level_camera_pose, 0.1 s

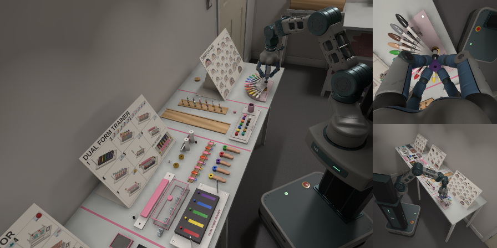R 390 824 1259, 0 100 0, -20 0 -98, 22, tips 0 -20 157, 21 0 157, 0 21 157, -20 0 157. Base. Camera 1721, -7 68 73, 99 10 0
R597706565500600500480500402022t500500500i500500500m500500500r500500500 B500500500

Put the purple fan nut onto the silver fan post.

R597707565500600500480500402007t500505498i487501494m501488495r513501494
